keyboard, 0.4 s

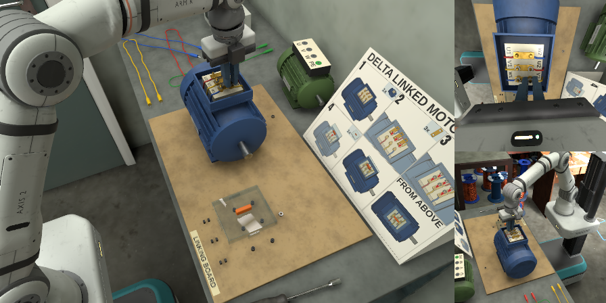R -17 513 624, 0 100 0, 88 -1 48, 9. Base. Camera 754, -4 78 62, 100 5 0

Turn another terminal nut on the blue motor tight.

> e50 x9
